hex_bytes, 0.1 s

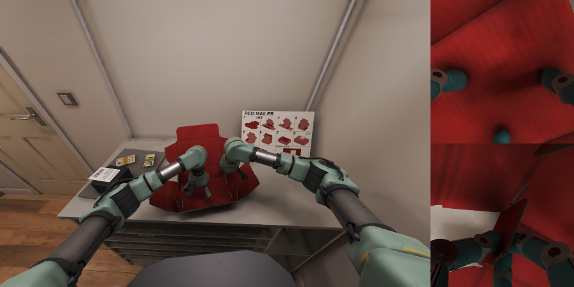R 57 563 497, -8 92 38, -98 0 -22, 0, tips 0 -10 146, 5 4 146, -5 4 145. L -73 618 411, 0 100 0, -98 0 -22, 77, tips 0 49 146, 39 -22 145, -39 -23 145. Base. Camera 634, 0 61 79, 100 0 0

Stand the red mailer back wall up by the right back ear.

83780080E800800800E5580080080080080080080080080080080080080080080064A800800800800800800800800800800800800
